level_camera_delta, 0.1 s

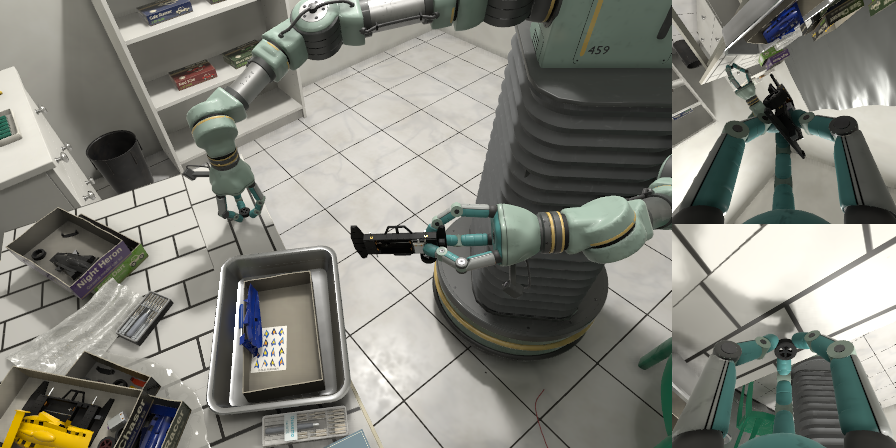R -267 686 669, 0 100 0, 59 -1 81, 19, tips 0 -16 146, 16 9 146, -16 9 146. L 104 514 420, -98 15 12, -12 3 -99, 5, tips 0 17 145, 4 -5 142, -6 -5 142. Camera 1468, -6 74 67, 100 8 0

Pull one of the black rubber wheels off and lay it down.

R499515501500500500485t500508496i487494493m513495494 L500500500500500500517t500471482i478520474m523518476
